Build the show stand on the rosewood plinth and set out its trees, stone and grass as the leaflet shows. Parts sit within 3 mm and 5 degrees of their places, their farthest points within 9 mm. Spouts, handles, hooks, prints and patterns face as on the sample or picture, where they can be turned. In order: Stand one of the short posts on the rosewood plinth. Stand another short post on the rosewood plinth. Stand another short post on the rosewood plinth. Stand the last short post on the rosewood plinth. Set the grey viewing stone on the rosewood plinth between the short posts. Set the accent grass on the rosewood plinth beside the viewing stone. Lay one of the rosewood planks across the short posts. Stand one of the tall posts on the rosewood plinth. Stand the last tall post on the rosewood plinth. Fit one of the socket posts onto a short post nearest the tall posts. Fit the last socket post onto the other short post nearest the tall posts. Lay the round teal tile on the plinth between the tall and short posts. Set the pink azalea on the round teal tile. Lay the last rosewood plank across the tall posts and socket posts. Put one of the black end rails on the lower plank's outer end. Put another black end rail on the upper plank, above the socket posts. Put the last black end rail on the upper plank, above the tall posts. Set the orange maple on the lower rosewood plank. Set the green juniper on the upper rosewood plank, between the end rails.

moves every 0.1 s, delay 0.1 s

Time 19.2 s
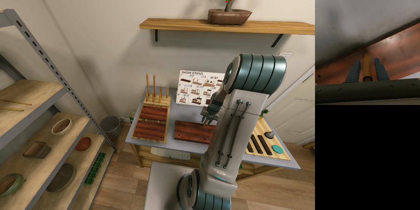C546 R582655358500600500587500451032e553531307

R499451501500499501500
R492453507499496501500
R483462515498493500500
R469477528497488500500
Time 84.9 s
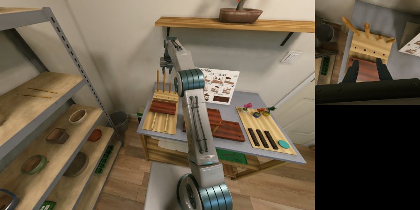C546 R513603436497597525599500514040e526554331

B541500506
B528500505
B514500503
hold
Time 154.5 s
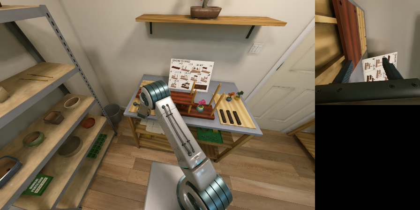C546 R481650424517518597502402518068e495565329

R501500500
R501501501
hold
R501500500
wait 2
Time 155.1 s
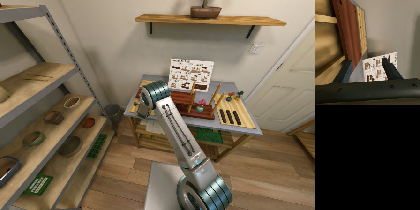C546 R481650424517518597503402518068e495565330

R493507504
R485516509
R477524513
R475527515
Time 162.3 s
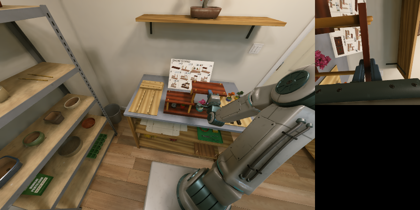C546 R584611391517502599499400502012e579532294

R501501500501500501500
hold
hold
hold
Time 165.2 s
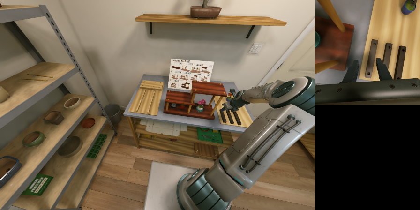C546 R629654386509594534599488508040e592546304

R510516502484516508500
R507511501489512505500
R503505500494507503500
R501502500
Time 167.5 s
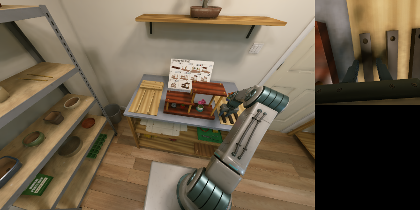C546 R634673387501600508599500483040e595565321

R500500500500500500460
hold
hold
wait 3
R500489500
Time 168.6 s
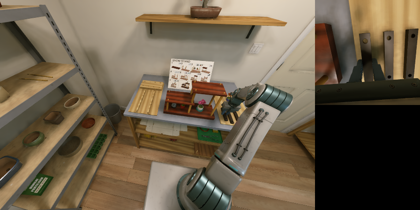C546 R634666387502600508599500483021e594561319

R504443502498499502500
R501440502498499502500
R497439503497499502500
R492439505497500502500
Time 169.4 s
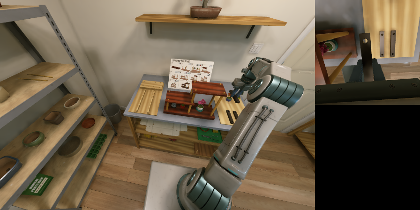C546 R629618390497600501599503485021e586550315

R455461511498500500500
R449470512
R445477512499499499500
R442484512
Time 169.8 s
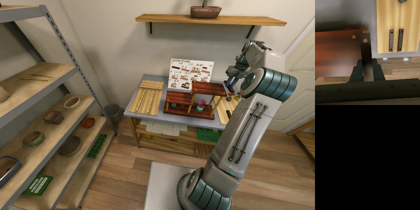C546 R611601394497600499599503485021e576544315

R441490512500500499500
R440496512e478490499
R440500512501500499500
R441506512
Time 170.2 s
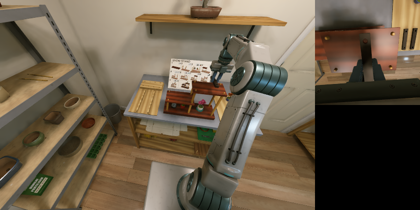C546 R586597399499600499599501485021e565539315

R441511512501500499500
R442517511502500499500
R444522511503500499500
R446526510503500500500
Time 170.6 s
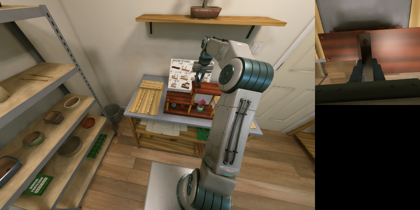C546 R562601404501600501599499485021e555537316

R449531510503500500500
R451535509503501500500
R454538508503501500500
R459537507503500500500
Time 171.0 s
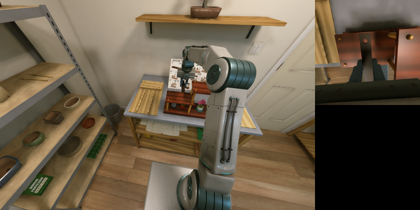C546 R540614408501600505599499484021e547538320

R466535506503500500500
R476529504
R485521502
R493511501
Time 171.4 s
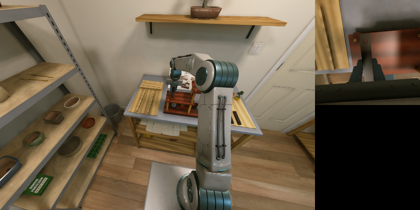C546 R525629410502600508599500484021e541542324

hold
hold
hold
R492501501
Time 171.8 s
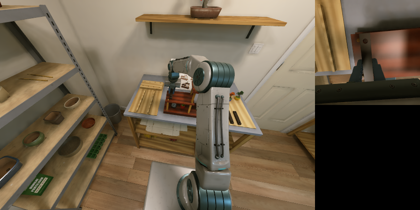C546 R523631411502600509599500484021e540543325

R486503503
R487507503
R494510501
R499510500
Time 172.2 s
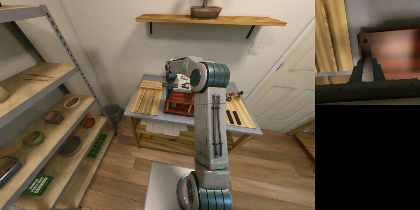C546 R519634411502600508599500484021e538544327

R500509500
R500510500
R501511500
R501513501500501500500
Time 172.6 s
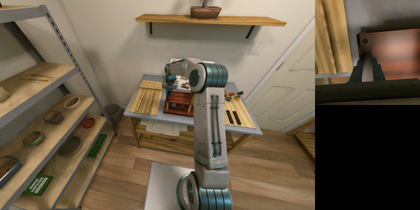C546 R519637412502600509599500484021e538545328

R502514502
R502512502
hold
hold
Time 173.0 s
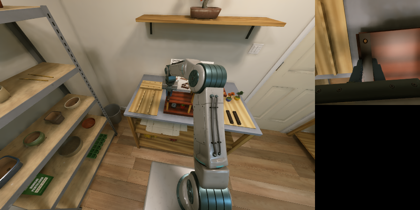C546 R519638412502600509599500484021e538546329

R502512502
R503512503
hold
hold
hold
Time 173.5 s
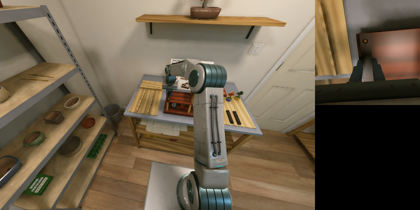C546 R519638413501600509599500483021e538546330

R502505500
R501501499499500500515
R501499499
hold
R499499500
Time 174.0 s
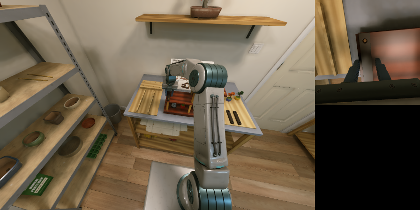C546 R519638412501600509599500483036e538546328

R499500500
hold
hold
R501489500
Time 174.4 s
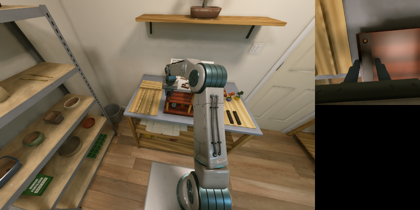C546 R519638412501600509599500483036e538546328

R504478499500500499500
R514466496500500498500
R526459494499499497500
R537456493498499496500e514487484
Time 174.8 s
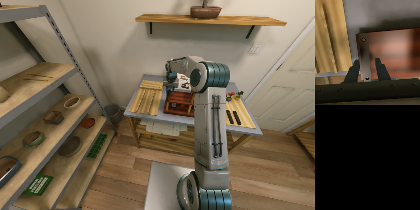C546 R522630411503600509599499483036e539543326

R543459491498499496500
R548463489498499496500
R550465488498499495504
R552469488498499495500
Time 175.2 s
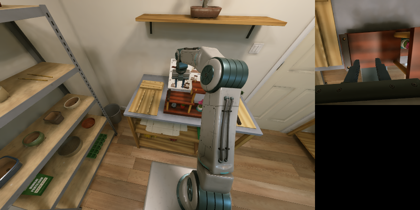C546 R539613408508599506599493485036e544537319

R554473488498499496500
R557478487498500497500
R558481486498500497500
R558486486498500497500
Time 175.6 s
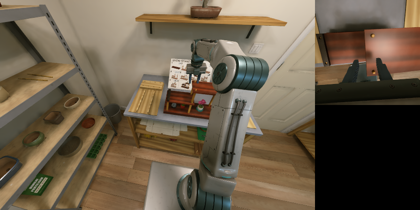C546 R561601403514599504598487486040e550534313

R559490486498500497500
R560494485
R560497485499500498500
R560502485499501498500
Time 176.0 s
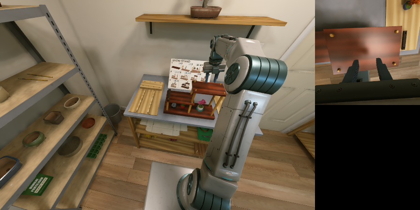C546 R586596397517599501598483487040e558533310

R559508486
R557515487
R555521487
R551529488500501501500
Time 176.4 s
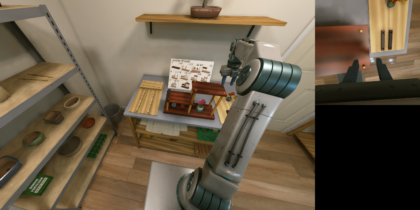C546 R611599391518598500597482486040e567536310

R547536490500501502500
R541543492501501503500e530517503
R536548493502500503500
R530552494503500504500
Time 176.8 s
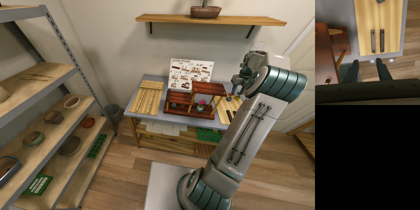C546 R631614387515599500598485485040e578542312

R525554497503500504500
R520556498503501505500
R517557499503501505500
R514556499503501505500
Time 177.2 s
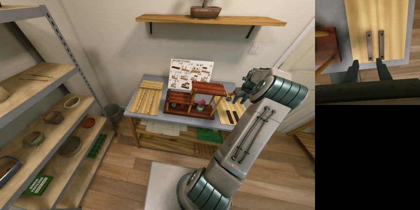C546 R642636385509600504598492484040e589552314

R510552500503500504500
R507540500502500503500
R504527501502500502500
R502513501
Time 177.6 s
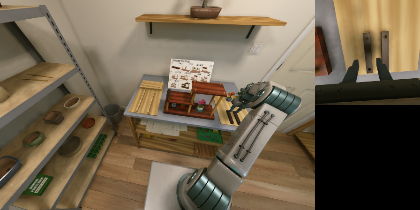C546 R646658385503600507599499483040e598563316

hold
hold
hold
R500500499
R500505499
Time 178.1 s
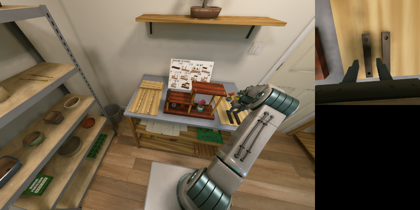C546 R647661385502600509599500483040e599565317

R500513500
R500520500500500501500
R500522500
R500521499
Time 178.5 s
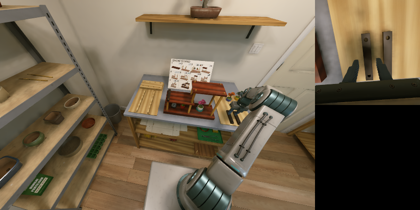C546 R647666385501600508599500483040e600567317

R500518500
R500512500
R500506500
hold
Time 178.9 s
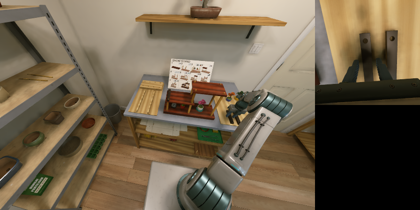C546 R647673385501600508599500483040e602571319

hold
R500499500500500500460
hold
hold
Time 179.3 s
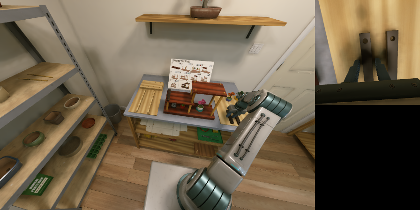C546 R647674385501600508599500483022e602571319

hold
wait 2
R500490500
R500478500
R498467500499501499500
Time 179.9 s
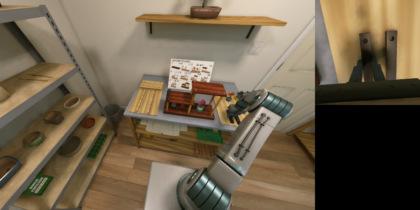C546 R647671385501600509599500483021e601571318

R496461501498501498500
R492451504497501496500
R489444505497501495500
R484441506497501496500
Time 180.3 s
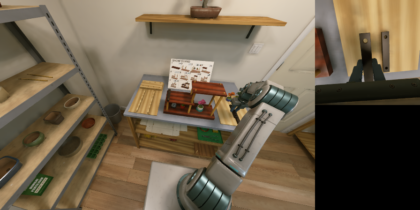C546 R645653386505600506598496482021e596562317

R482442506498501496500
R480443506498501496500
R476444506499501497500
R472445508500501498500
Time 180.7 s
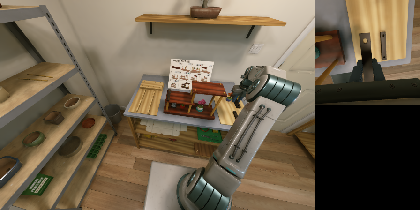C546 R637629388511599503597489480021e586550316

R469448508
R463453509
R457459511501500500500
R450467512502500501500
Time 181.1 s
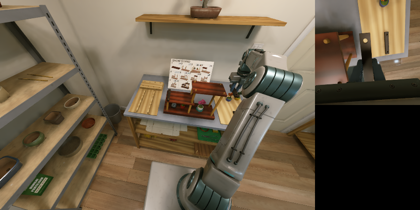C546 R623608392513599503597488480021e576542313

R445475512502499503500e480488495
R442482513501499504500e482491497
R441488514501499504500e482493499
R439493515501499504500
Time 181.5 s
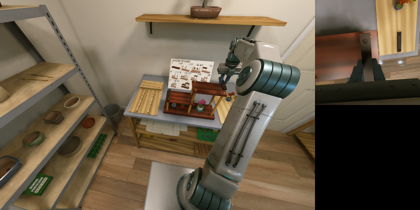C546 R600598397509599506598492480021e567536311

R439498513501499505500
R445503512501499505500
R453507510501499504500
R466512507501499502500
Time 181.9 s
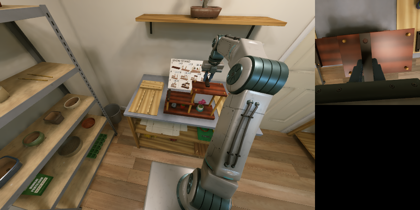C546 R576597402503600507598498481021e559534312

R479514505
R491510502
R498504501500500501500
hold
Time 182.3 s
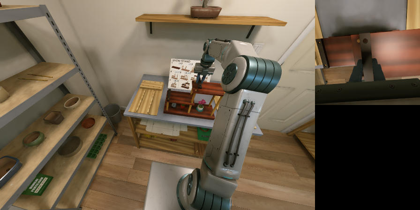C546 R568602404502600508598500482021e556534313

R501499499
hold
hold
R493501501
